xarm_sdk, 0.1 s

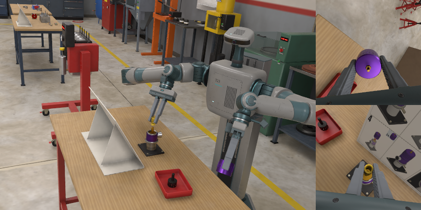R 603 -87 168, 55 15 -82, 27 -96 1, 20. L 713 405 202, 53 14 -84, 73 43 53, 57. Base. Camera 1651 908 850, -68 -63 -38, -70 71 8
right.set_servo_cartesian([603.2, -87.3, 167.6, 179.5, -34.4, 15.9])
right.set_gripper_position(131)
left.set_servo_cartesian([713.1, 405.3, 202.0, 147.8, 7.2, 115.7])
left.set_gripper_position(379)
base.move(0.0, 0.0, 0.0)

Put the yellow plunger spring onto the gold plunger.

right.set_servo_cartesian([603.5, -86.9, 160.7, 179.5, -34.4, 15.9])
right.set_gripper_position(0)
left.set_servo_cartesian([713.0, 405.1, 202.4, 147.8, 7.2, 115.7])
left.set_gripper_position(313)
